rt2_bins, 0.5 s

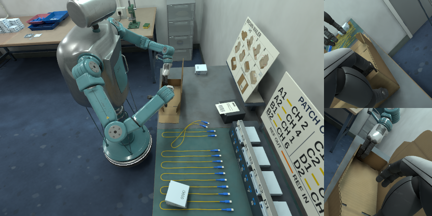R 426 -136 902, -4 23 -97, 27 94 21, 80, tips 15 -1 124, 21 94 125, 4 94 125. L 406 108 832, -1 -7 -100, 9 99 -7, 3, tips 16 -42 122, 21 -60 125, 5 -60 124. Base. Camera 456 -878 1621, -7 68 -73, 100 2 -7

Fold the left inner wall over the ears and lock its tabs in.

0 146 200 128 116 98 144 41 128 128 128 128 128 128 128 128 128 128 128 128 128 128 128 255 128 128 128 128 128 128 128 128 128 128 128 128
